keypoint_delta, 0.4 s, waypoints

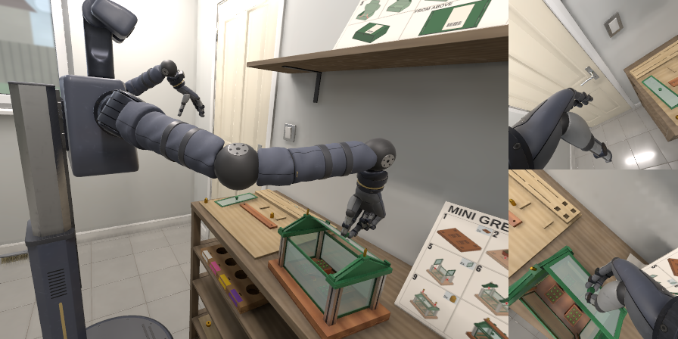R 267 312 604, -39 91 -15, 68 40 61, 5, tips 15 36 124, 24 55 125, 6 58 125, -10 43 56, -22 42 50. L -297 96 1269, 0 100 0, -79 0 -61, 96, tips 15 12 123, 21 -106 124, 4 -106 125, -13 -107 122, -28 -104 102. Base. Camera 484, 2 26 96, 100 -8 0

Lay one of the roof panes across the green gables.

R502506501503502501497498495t500499500i500501500m500501500r500500500l501500500 L500500501 B500500500
